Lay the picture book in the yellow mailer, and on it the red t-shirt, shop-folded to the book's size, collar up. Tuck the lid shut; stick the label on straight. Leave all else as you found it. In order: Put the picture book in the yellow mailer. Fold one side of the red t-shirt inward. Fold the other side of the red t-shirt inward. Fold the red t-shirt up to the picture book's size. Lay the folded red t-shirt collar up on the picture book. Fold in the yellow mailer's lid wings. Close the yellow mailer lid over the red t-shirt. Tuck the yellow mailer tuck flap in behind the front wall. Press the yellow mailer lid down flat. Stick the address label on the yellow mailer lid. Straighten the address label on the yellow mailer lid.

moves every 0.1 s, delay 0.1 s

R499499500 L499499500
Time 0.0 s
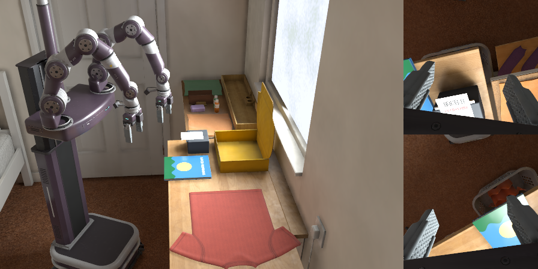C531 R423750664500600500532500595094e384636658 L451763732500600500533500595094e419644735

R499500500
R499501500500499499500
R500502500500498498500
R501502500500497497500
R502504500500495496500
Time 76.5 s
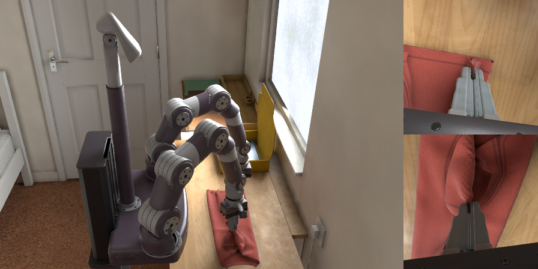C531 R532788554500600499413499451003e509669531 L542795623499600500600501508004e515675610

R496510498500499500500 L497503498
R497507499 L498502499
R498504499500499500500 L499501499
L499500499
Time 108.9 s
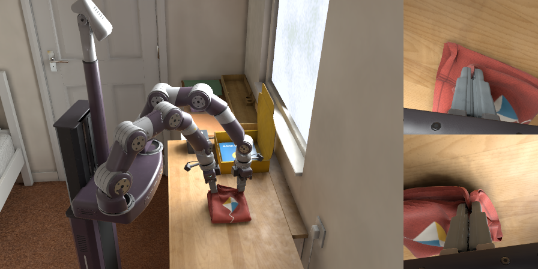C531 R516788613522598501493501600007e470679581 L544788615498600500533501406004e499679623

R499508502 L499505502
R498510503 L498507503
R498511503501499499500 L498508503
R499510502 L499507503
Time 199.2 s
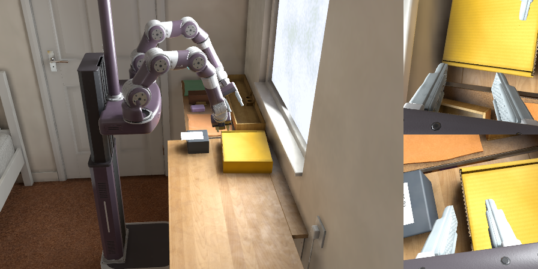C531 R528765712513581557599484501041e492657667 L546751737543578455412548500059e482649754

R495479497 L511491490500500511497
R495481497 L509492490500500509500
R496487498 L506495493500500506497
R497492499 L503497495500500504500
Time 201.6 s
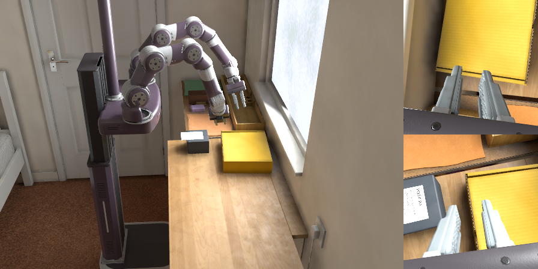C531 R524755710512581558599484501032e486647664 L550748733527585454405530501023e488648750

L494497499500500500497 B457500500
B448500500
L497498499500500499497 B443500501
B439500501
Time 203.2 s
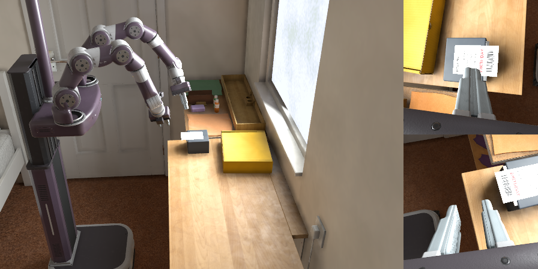C531 R455755705512581558599484502032e417647659 L481748728528585454405531500000e418648745

hold
hold
R499502498498498499500
R500511496494494496500
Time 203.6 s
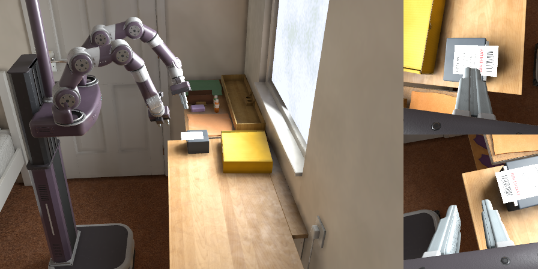C531 R454755705512581557599484502032e417647659 L480747728528585454405531500000e418648745

R499522492488487491500
R498531487481479487500
R499537482474471483500
R502540477468463479500
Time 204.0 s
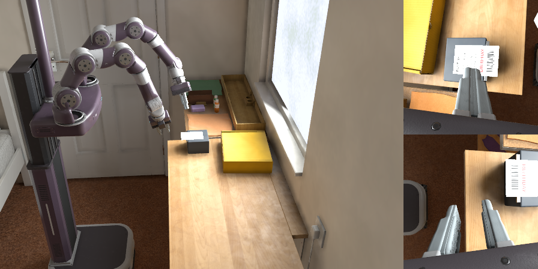C531 R455767701513590541591472531032e418652662 L480747728528585454405531500000e418648745

R508539475463457477500
R515534476459451475500e497531529 Le502501500
R520525480455446474500e490535529 Le503501500
R523513487452445474500
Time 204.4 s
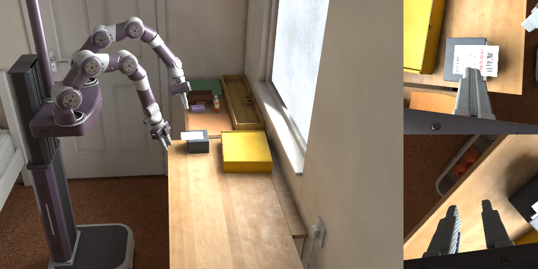C531 R460784691534594503536484592032e418663673 L480748728528585454405531500000e418648745

R525500499451446474500
R522491511450449473500 L499499499
R516483522451454472500
R508477529455460472500e473538514 Le502501500
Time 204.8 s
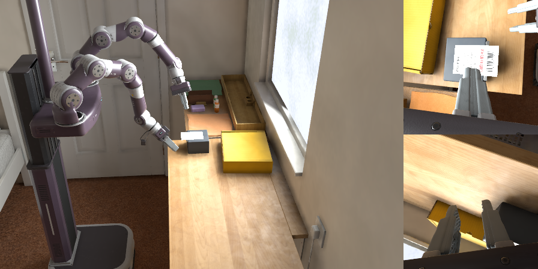C531 R470784693575565486468554578032e413678686 L480747728528585454405531500000e418648745

R499475532459466473500e472535507 Le503501500
R492476531465473475500e479529508 Le503501500
R489478528472479477500
R488482522480485481500
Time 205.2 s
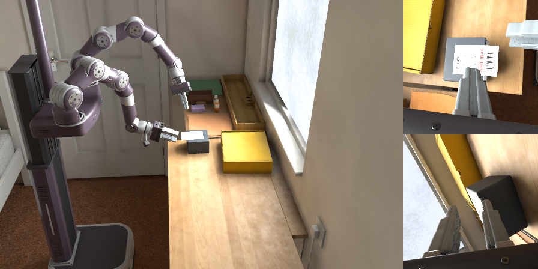C531 R470774707597526501474595517032e403692691 L480747728528585454405531500000e419647745

R490488515487491487500
R494494507493495493500
hold
R499498499
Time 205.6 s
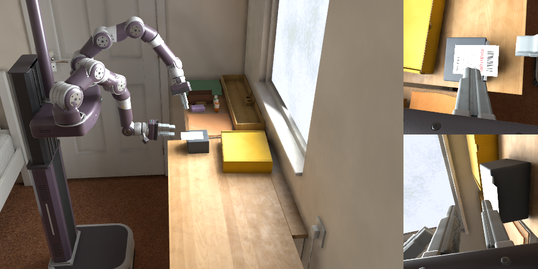C531 R466770712599511509489599498032e399697693 L480747728528585454405531500000e419647745

hold
hold
R499501500
R499504501501500499500
R501508503501500498500
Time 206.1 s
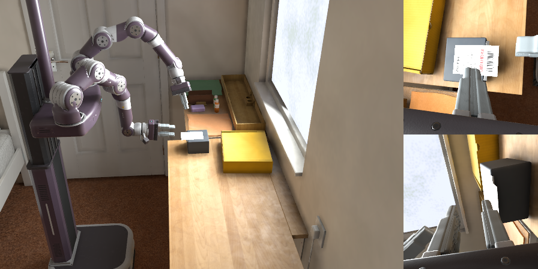C531 R466771712599510510490599499032e399698693 L480747728528585454405531500000e419647745

R502511505500500497497
R503512506500500497500
R504513506501500497500
R506513506501500497500
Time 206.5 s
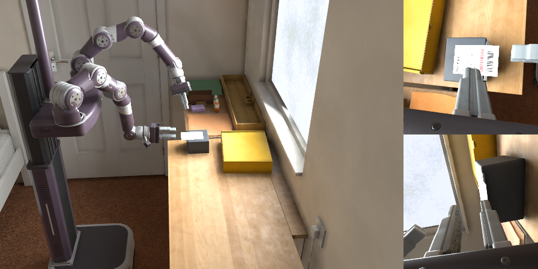C531 R468776715599506509494600500029e398705693 L480747728528585454405531500000e419647745

R508512506501499497497
R510509506500499498500
R512507505500500498500
R513504503
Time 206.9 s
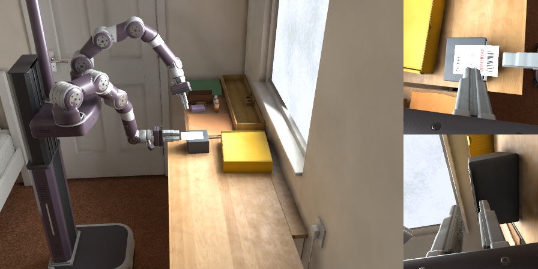C531 R472781718600501509499600500026e399715692 L480747728528585454405531500000e419647745

R513502501500499499500
R510500500
R506500499
R502499500
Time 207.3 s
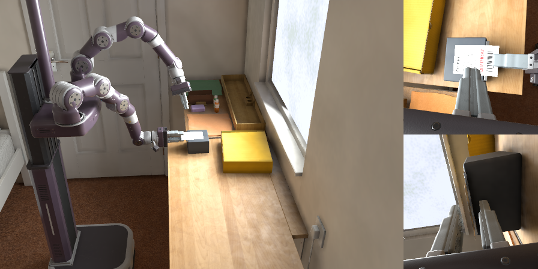C531 R478782719600500510500600500026e401720690 L480747728528585454405531500000e419647745

hold
hold
hold
R500499499501500500495
hold
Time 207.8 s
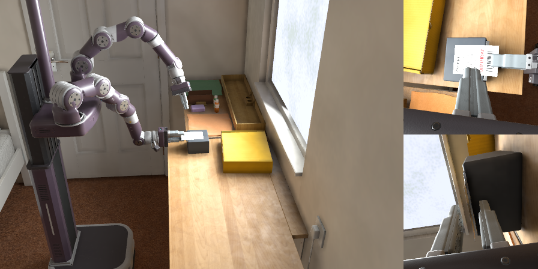C531 R478782719600500510500600500025e401720690 L480747728528585454405531500000e419647745

R499499499500500500495
hold
R499498499500500500495
hold
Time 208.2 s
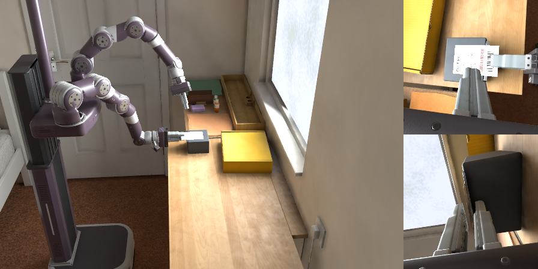C531 R478782719600500510500600500010e401720690 L480747728528585454405531500000e419647745

R499499499500500500497
hold
R499499499500500499497
hold
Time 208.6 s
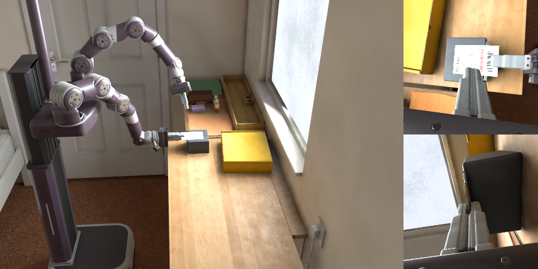C531 R478782719600500510500600501000e401720690 L480747728528585454405531500000e419647745

hold
hold
hold
R498499499
R496499499
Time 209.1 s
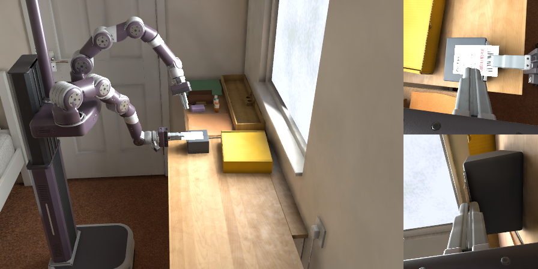C531 R478782719600499510501600501000e401721690 L480747728528585454405531500000e419647745

R494499498
R493498498
R493498499
R494498499
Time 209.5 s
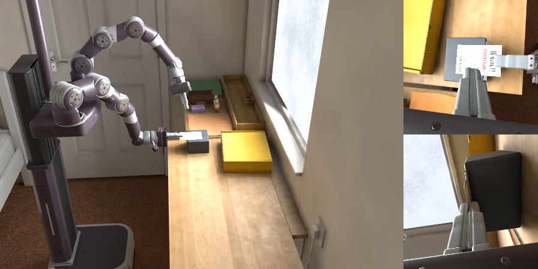C531 R476782719600500510500600500000e400720690 L480747728528585454405531500000e419647745

R494498498
R493498498
R493497499
R493498498
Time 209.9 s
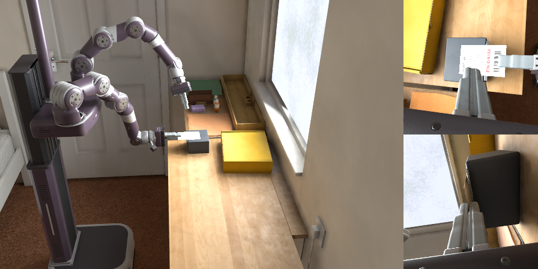C531 R474781719600500510500600500000e399718691 L480747728528585454405531500000e419647745

R494498498
R494498499
R493498499
R493497499
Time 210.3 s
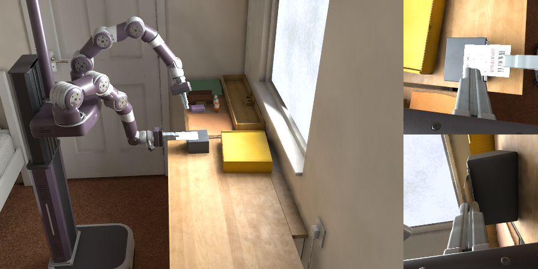C531 R471781719600500510500600500000e398717692 L481747728528585454405531500000e419647745

R495498499
R497499499
hold
hold
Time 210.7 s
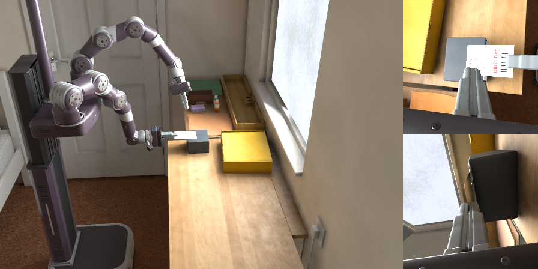C531 R469781718600500510500600500000e397717692 L480747728528585454405531500000e419647745

R499499499
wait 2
R498498499
R498496499
R497493499
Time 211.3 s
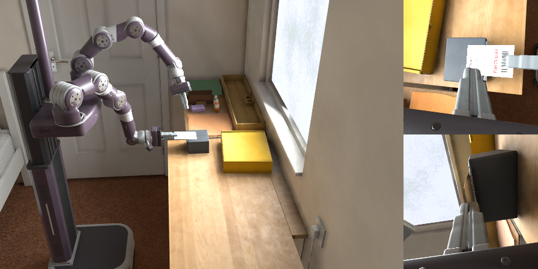C531 R469781718600500510500600500000e397717692 L480747728528585454405531500000e419647745

R497490499
R497487498
R497483498e504481508
R498482495500501500500
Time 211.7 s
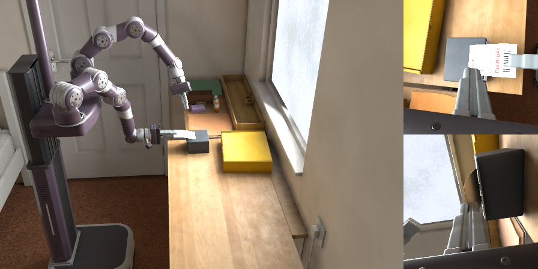C531 R468777718600500510500600500000e397712693 L480747728528585454405531500000e419647745

R500482492500502501500
R501483487
R501485484500501501500
R502488484500502501500
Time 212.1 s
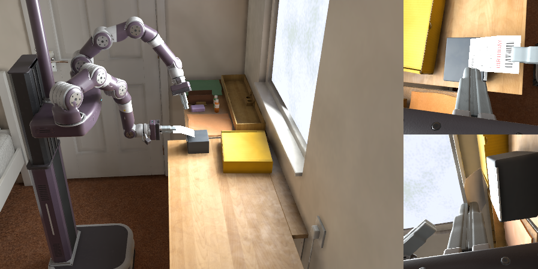C531 R468770715600501509499600500000e399703695 L480747728528585454405531500000e419647745

R503491484
R503493484500502501500
R503494483500502501500
R503495481500502501500
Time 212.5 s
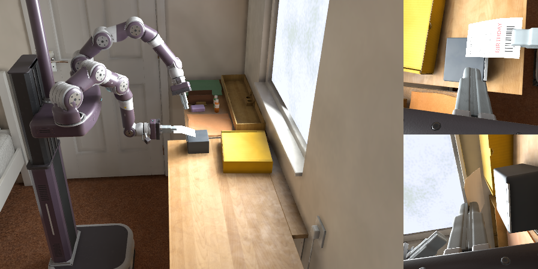C531 R470766708600503507497600500000e402697693 L480747728528585454405531500000e419647745

R504496481500502501500
R505496481500502501500
R505497481500502501500
R504498483500502501500
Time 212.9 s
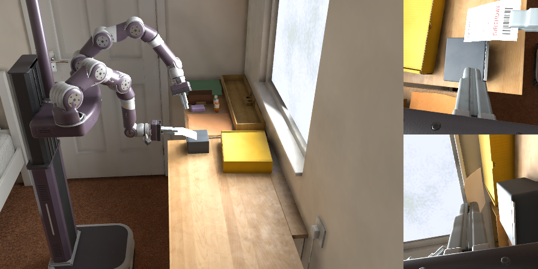C531 R472764701600505504495600500000e406693690 L480747728528585454405531500000e419647745

R503499486
R502499490500501501500
R501499493
R500499496
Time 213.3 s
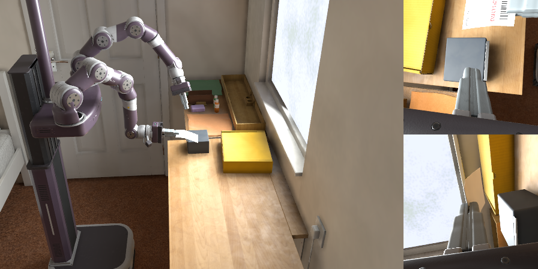C531 R474764695600507502493600500000e408692687 L480747728528585454405531500000e419647745

hold
hold
B502500500
B508500500
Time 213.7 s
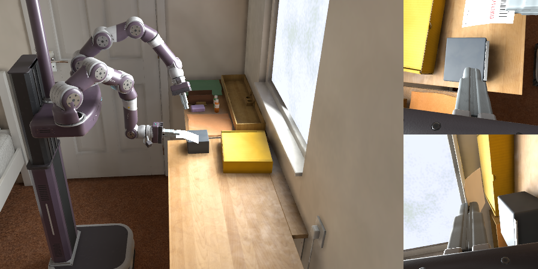C531 R474764694600507502493600500000e409692686 L480747728528585454405531500000e419647745

B517500500
B527500500
B537500500
B545499500
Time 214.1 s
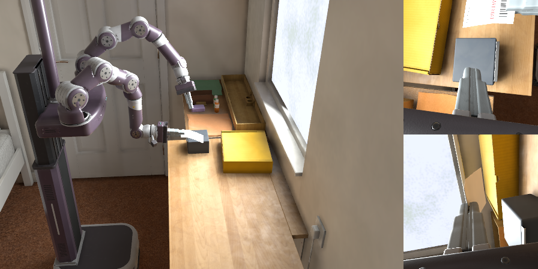C531 R482764695600507502493600500000e416692687 L489747729528584454405532500000e426648746

B551499499
B555500499
B557500500
B558499500
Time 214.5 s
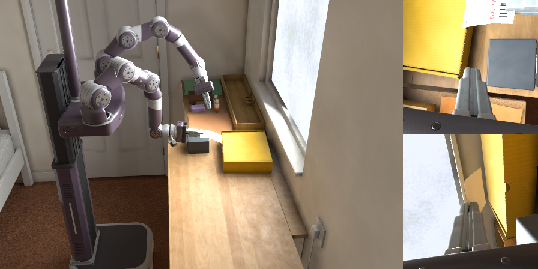C531 R506764696600507501493600500000e438692688 L513748730527585454405531501000e448648747

B557499500
B553500500
B549500499
B541500499
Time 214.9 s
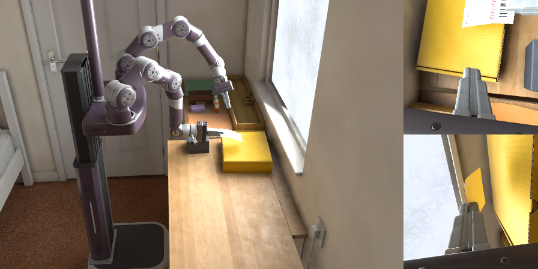C531 R531764698600507501493600500000e463692690 L537748732527585454405531501000e473647749

B534500500
B524500500
B513499500
hold
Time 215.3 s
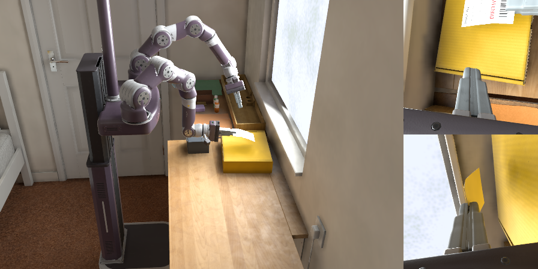C531 R544764699600508501492600500000e477692691 L551748733527585454405531501000e488647750

hold
hold
hold
hold
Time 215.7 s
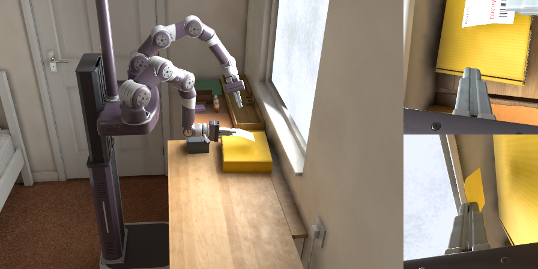C531 R543764698600507501493600500000e479692691 L550747732528585454405531501000e489647750

hold
hold
hold
hold
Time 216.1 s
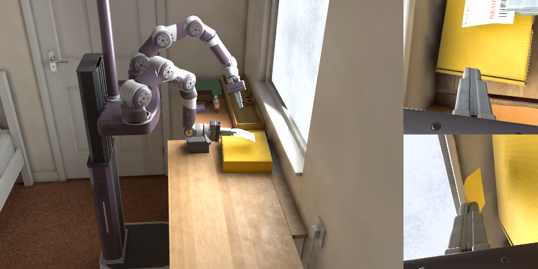C531 R544764698600507501493600500000e479692691 L551747733527585454405531501000e489647750

hold
hold
R500500499 L500500497
R501500499500500501500 L500500496501500500500
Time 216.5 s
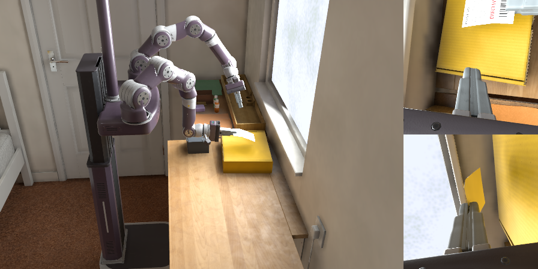C531 R544764698600507501493600500000e479692691 L550747732527585454405531501000e489647750

R501500499 L501499495502499501500
R501500499500500502500 L501500493502499501500
R502501499500500503500 L502501491502500501500
R503501499501500503500 L503501490503499501500
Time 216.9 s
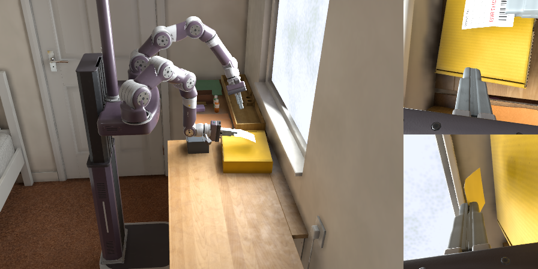C531 R545764699600510501490600499000e479691691 L551748730527586456405530501000e489647748

R504502499501500503500 L504502489504499501500
R504502499500500503500 L504502488504499501500
R503502499500500504500 L504503487504499501500
R502502499500500504500 L505504486504499502500
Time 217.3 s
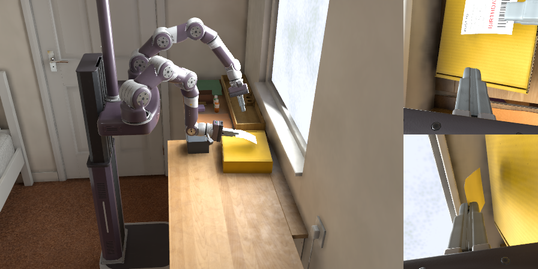C531 R547766699599515501485599500000e481690690 L554749726525589462404528501000e491648744

R502503499500500504500 L506505485505498502500
R502503499500500503500 L507506485505498501500
R501503499500500502500 L507506485504499500500
R501503500500500502500 L507507486504500500500
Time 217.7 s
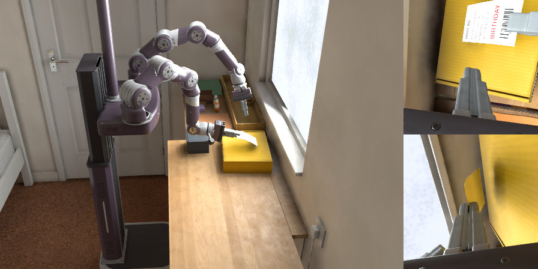C531 R548767698598520501480598500000e482688690 L557752720524592468403525500000e493651738

R501502500500500502500 L507508487504499500500
R501502499 L507509487504499500500
R500502499500500501500 L507510486504499500500
R500503499500500502500 L507510486504499500500
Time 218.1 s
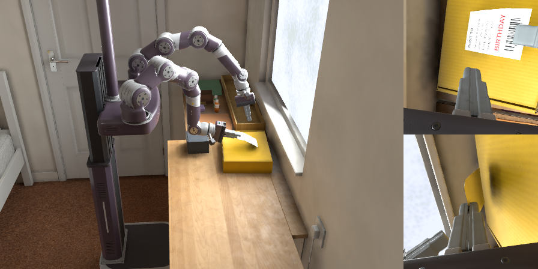C531 R549769698598522501478598499000e482689689 L561757714523594474403524501000e496655732

R500503500 L507510487504499500500
R500503500500500502500 L505511488504499501500
R499503500 L505511488504499500500
R499504499 L504512489504499500500
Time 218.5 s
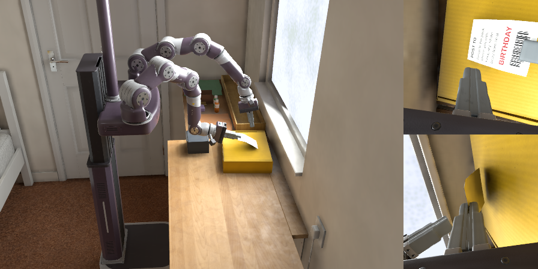C531 R550771699597525501475597499000e483689689 L564762708522596481403523501000e498661727

R499504499501500501500 L503512489504499500500
R498504500 L503512490505499500500
R498504500 L502513490506498499500
R497504500 L501513491505498499500
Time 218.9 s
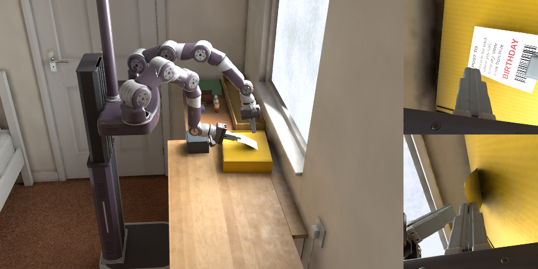C531 R549773699597526501474597500000e483690689 L566768704521597488402522501000e500668722

R497504500 L501512492504499499500
R497504499 L501510493504499499500
R497504499 L500509494504499500500
R497503500 L499509496503500500500
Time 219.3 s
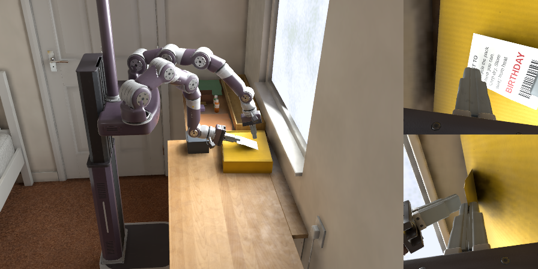C531 R549775698597526501474597500000e482692689 L567773701522597495403522500000e500675717

R497502500 L499508496503500499500
R498501500 L500505496
R498501500 L499504497501499500500
R498501500 L499502499501499500500
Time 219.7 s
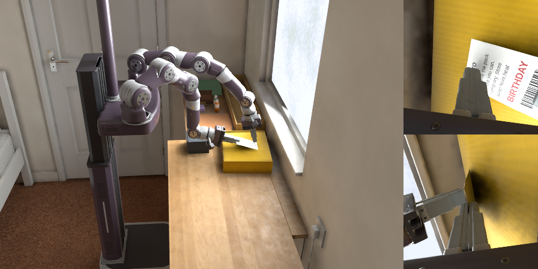C531 R548776699597526501474597500000e482694690 L567777699523597499403523501000e500680715

L499501499501500500500
hold
L499499500
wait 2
L499501500
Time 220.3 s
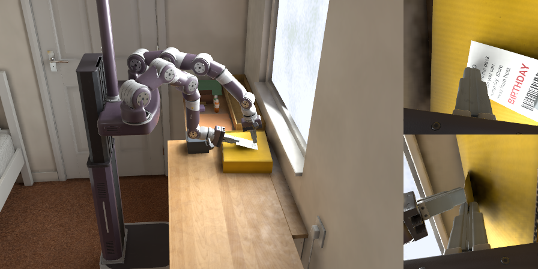C531 R548777699597526501474597500000e482694690 L567778699522597500403522501000e500681714

L500502499
L500504499
L500506500
L500507500
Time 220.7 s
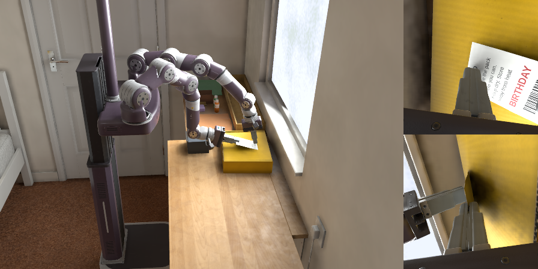C531 R548777699597526501474597500000e482694690 L568779699522597500403522501000e500683714

L500506499
L500505499
L500502499500500499500
L499502500
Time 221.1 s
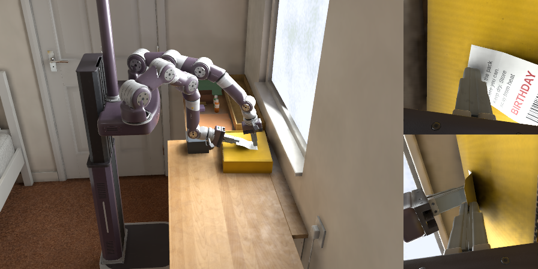C531 R548777699597526501474597500000e482694690 L568782699522598500402522501000e500687714

L499501500
hold
hold
hold
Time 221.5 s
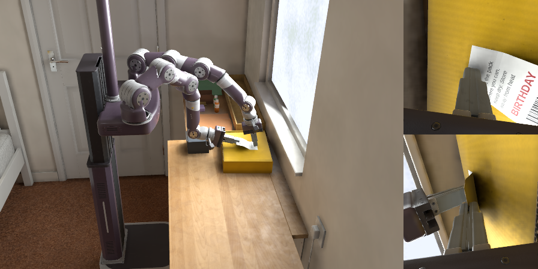C531 R548777699597526501474597500000e482694690 L568782698523597500403523501000e500687714

L499501500
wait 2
L499502500
hold
L499501500
hold
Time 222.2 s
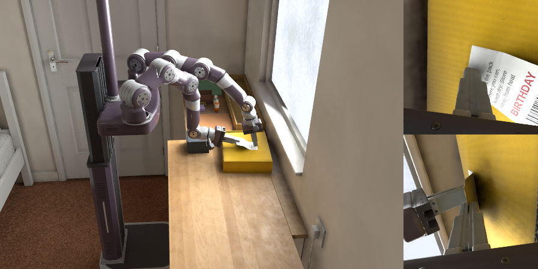C531 R548777699597526501474597500000e482694689 L568782698523597500403523501000e500687714

hold
hold
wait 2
R499499500
hold
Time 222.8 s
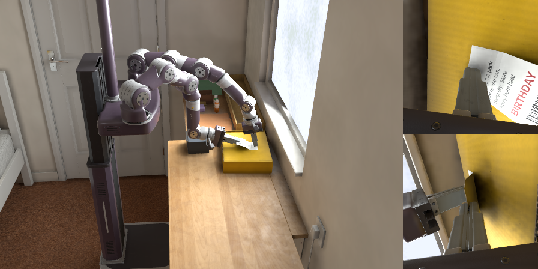C531 R548777699597526501474597500000e482694690 L568782698523597500403523501000e500687714

hold
L499501500
R499499500
hold
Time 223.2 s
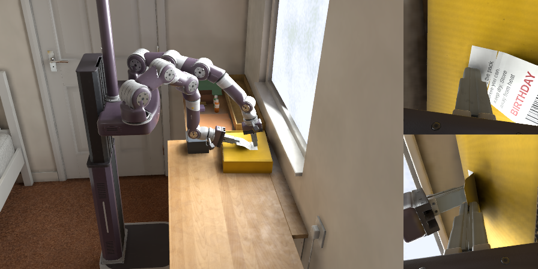C531 R548777699597526501474597500000e482694689 L568782698523597500403523501000e500687714

hold
hold
R499499500500500500515
L499501500
hold
